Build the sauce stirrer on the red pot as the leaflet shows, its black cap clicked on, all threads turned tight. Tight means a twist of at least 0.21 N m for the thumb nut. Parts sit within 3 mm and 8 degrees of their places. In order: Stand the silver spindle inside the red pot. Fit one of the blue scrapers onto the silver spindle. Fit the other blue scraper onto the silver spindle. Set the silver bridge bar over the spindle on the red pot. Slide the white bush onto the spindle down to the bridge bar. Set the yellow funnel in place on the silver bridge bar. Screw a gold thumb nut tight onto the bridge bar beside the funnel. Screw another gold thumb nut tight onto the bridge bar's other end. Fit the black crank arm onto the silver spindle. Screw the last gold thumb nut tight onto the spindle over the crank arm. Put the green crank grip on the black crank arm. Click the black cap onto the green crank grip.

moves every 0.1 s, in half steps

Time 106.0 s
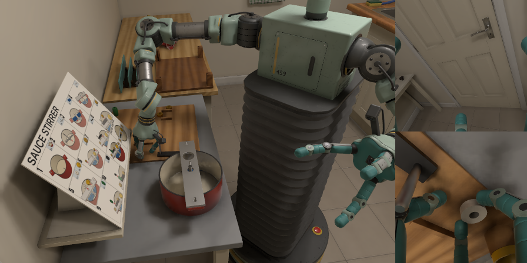C538 R443689463480598501407481469040t500473647i524514646m476514646e455592521 L558598337412507453453493588142t500582647i571459647m429459647e659644371

Rt500505500i496498500m504498500
Ri496497500m504498500
Rt500501500i499499500m501500500
Rt500503499i495497498m504498498
Rt500507497i489494495m510494496
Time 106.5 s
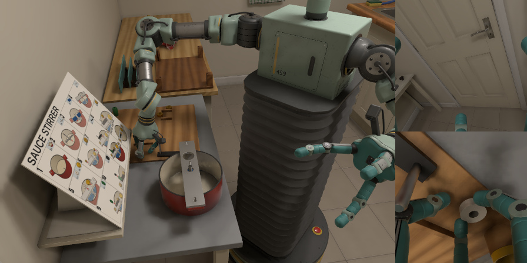C538 R442689463480598501407481469032t500478646i522512646m478512646e455592521 L559598337412507453453493588142t500582647i571459647m429459647e659644371

Rt500511495i484491492m516491493
hold
hold
R502494502t500501500i487498495m513497495
R504488502t500498501i488499496m511499496
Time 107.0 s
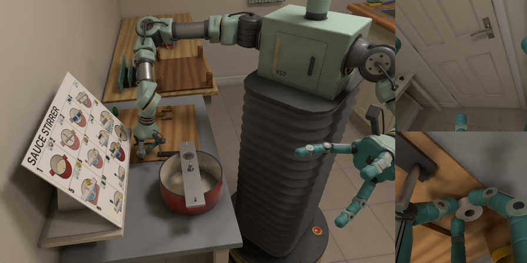C538 R442689463480598501407481469022t500487642i521506645m479507645e455592521 L558598337412507453453493588142t500582647i571459647m429459647e659644371

R506480506t500490505i499504502m501504502
R511476507i499505503m501505502
R515472511i498505502m502505502
R517472511i496505500m504504500
R517472511
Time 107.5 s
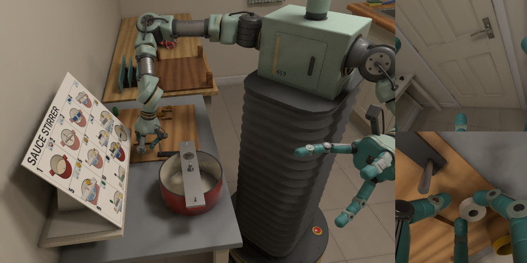C538 R445684464480598501407481469033t500478647i522513648m478513648e455590524 L558598337412507453453493588142t500582647i571459647m429459647e659644371

R515474511i495502499
R511480509i495500499m505500499
Ri494499498m505499498
Ri494498498m506499498
Rm506498498
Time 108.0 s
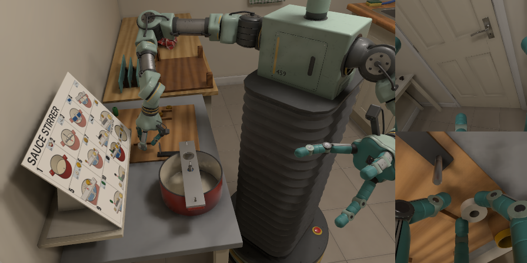C538 R446681466480598501407481469033t500478647i522514648m478514648e456588527 L558598337412507453453493588142t500582647i571459647m429459647e659644371

Ri493497497m506498497
R502494500m507497497
R502480500i492497497
R504460498
R513440489i492498497m508498497
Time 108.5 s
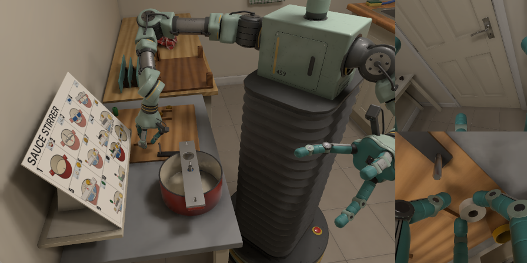C538 R446677465480598501407481469032t500478647i522512647m478512647e456587527 L558598337412507453453493588142t500582647i571459647m429459647e659644371

R528426476500498500500i491498497
R543414459500494498500
R555408448500492498500i491498497m509498497
R560404442500492498500i490498497
R562404444500494498500
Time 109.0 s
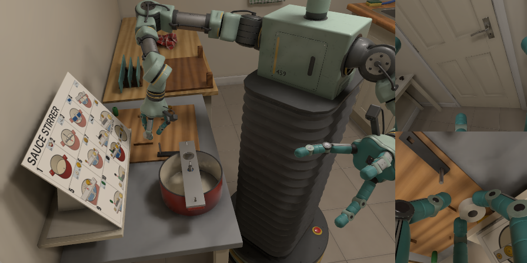C538 R455661457480598500408482465031t500478647i521512647m478511647e456578522 L558598337412507453453493588142t500582647i571459647m429459647e659644371

R564406442500492498500m510499498
R564410442502492498500i490498497e508440431
R566424440502492500500i489498497m511499497e511444421
R570438435500492500500
R576458431500492498500i489498496
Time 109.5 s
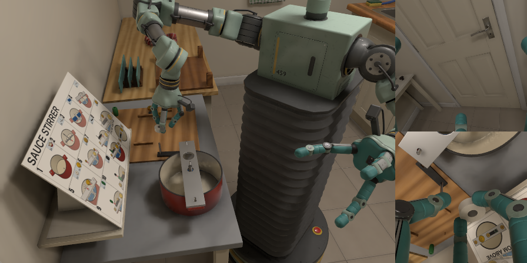C538 R469643443481598499410482460031t500478647i521511647m478511647e458566508 L559598337412507453453493588142t500582647i571459647m429459647e659644371

R579472425500492498500m512499496
R583490420500492498500i488498496
R587506418500492498500i488498496
R585518420500492498500m513499496
R578528429500494498500m513499495
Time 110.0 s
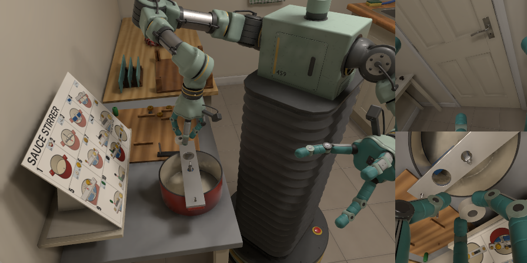C538 R489642424482598499413484454031t500478647i521511647m479512647e462564484 L559598337412507453453493588142t500582647i571459647m429459647e659644371

R553540452498494498500i488498495
R529546478i487499495m514498495
R508536497498496498500i487499495
hold
Ri486499495
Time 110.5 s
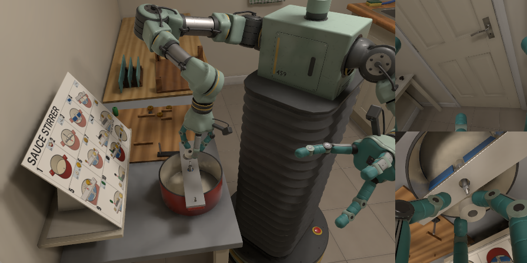C538 R494649419483599497414484452031t500478647i521511647m479511647e464569474 L559598337412507453453493588142t500582647i571459647m429459647e659644371

Rm514498495
Rm515498495
Ri485499495
hold
R498498504i485499494m515498494
Rm516498494
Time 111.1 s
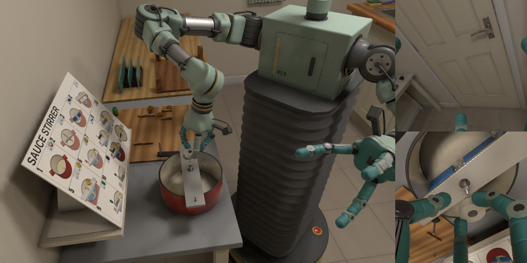C538 R494649419484599497414484452031t500478647i521511647m479511647e464569474 L559598337412507453453493588142t500582647i571459647m429459647e659644371

R498498504i484499494
hold
hold
R498500504498500502500
R498504504496500506500i483499494m517498494
R498508504497500508500
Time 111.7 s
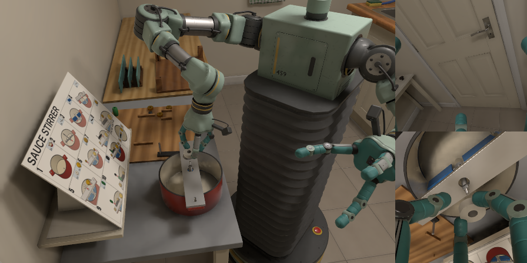C538 R494650419482598497414483452031t500478647i521512647m479511647e464569475 L559598337412507453453493588142t500582647i571459647m429459647e659644371

R498510504
R500512504i483498494
R500512502m518498493
R500512502i482498493
R500510502
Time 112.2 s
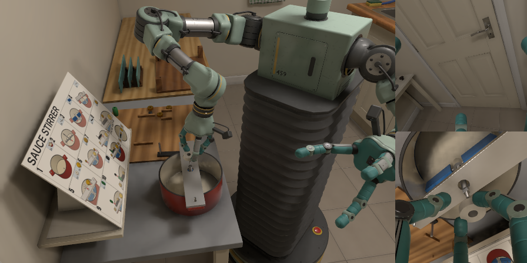C538 R493653419480598496415480452031t500478647i521512647m479511647e464571473 L559598337412507453453493588142t500582647i571459647m429459647e659644371

R500510504
R500510504
R500512504i481497493m519498493
R500512502
R500512502
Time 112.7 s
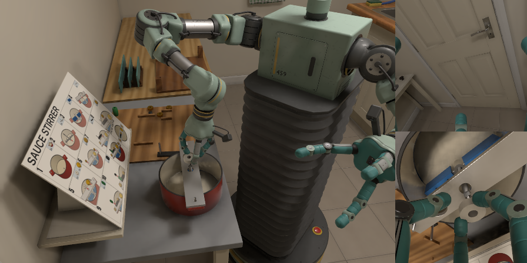C538 R493655419480598496415480452031t500478647i521512647m479512647e464572473 L559598337412507453453493588142t500582647i571459647m429459647e659644371

R500512502
R500512504i480497493
R500510504m520498492
R500510502i480497492
R500510502
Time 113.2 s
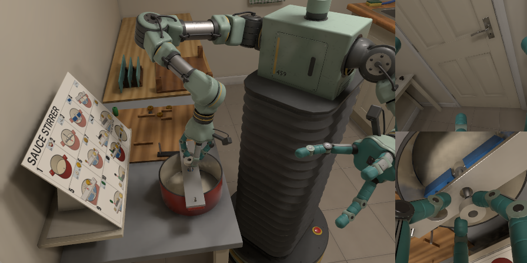C538 R493658419480598496415480452031t500478647i521512647m479512647e464574472 L559598337412507453453493588142t500582647i571459647m429459647e659644371

R500512502
R500498504i480497492
Rm521498492
hold
R498498502m522497492
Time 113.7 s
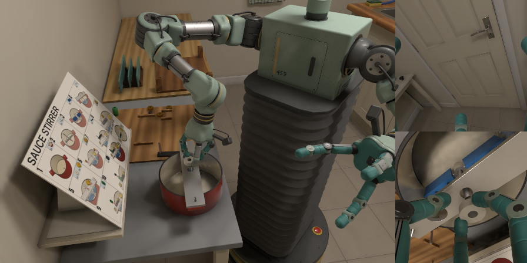C538 R493658419480598496415480452031t500478647i520511647m479512647e464574472 L559598337412507453453493588142t500582647i571459647m429459647e659644371

Ri480497492m522497491
hold
hold
R500498504m523497491
R500496504i479497492
R500494504
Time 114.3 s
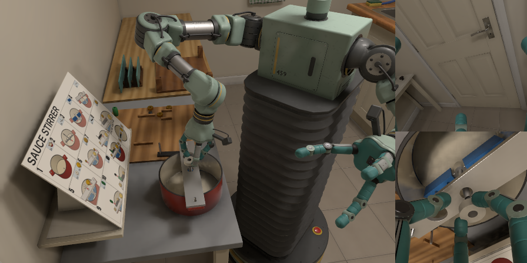C538 R493658419480598496415480452031t500478647i520511647m479512647e464574472 L559598337412507453453493588142t500582647i571459647m429459647e659644371

Rm523496490
R502498502i479497491m523496490
R502502502i478497491
R502508502m524496490
R500510502
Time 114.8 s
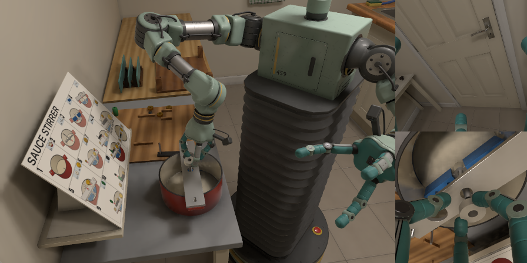C538 R494659419480598496415480452031t500478647i521512647m479512647e464575472 L559598337412507453453493588142t500582647i571459647m429459647e659644371

R500512504i478497490
R500510504
R500510504i477497490
R500512504
R500498502m524496489
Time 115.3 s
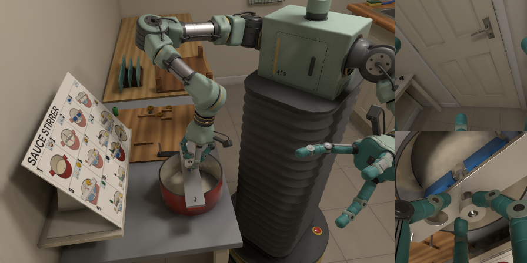C538 R494661419480598496415480452030t500478647i521512647m479512647e464576472 L559598337412507453453493588142t500582647i571459647m429459647e659644371

R498492502i477497490
hold
R500494504m525496489
hold
Ri476497490
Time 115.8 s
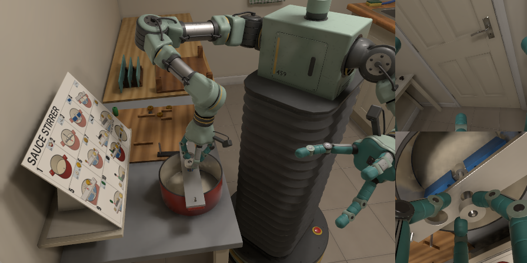C538 R494660419480598496415480452030t500478647i521512647m479512647e464576472 L559598337412507453453493588142t500582647i571459647m429459647e659644371

hold
hold
hold
R500500504
R498504504i475497489
R498508504m526496488
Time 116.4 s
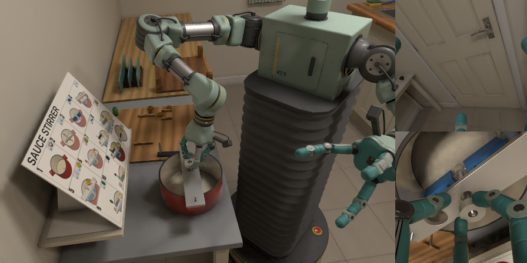C538 R494661419480598496415480452030t500478647i521512647m479512647e464576472 L559598337412507453453493588142t500582647i571459647m429459647e659644371

R498510504
R500510502
R500510502i475496489
R500510502
R500512504i474496489
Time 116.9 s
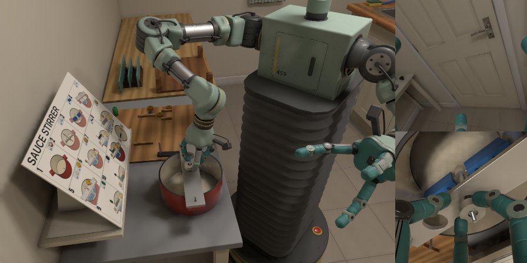C538 R494663419480598496415480452030t500478647i521512647m480512647e464578471 L559598337412507453453493588142t500582647i571459647m429459647e659644371

R500512504
R500510504
R500510502i474496488
R500510502
Ri473496488m527496488
